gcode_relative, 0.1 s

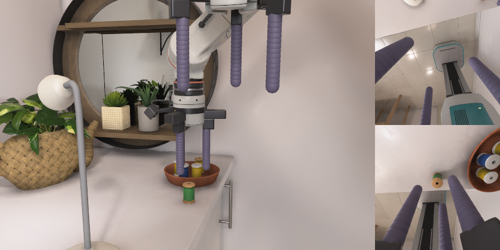R 626 -143 86, 0 0 -100, 70 -72 1, 58. L 508 83 281, 0 0 -100, 0 -100 0, 116. Camera 443 550 307, 26 -95 -18, -97 -26 -1

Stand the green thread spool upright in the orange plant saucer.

T1 G91 G1 X0.4 Y0.2 Z-9.9
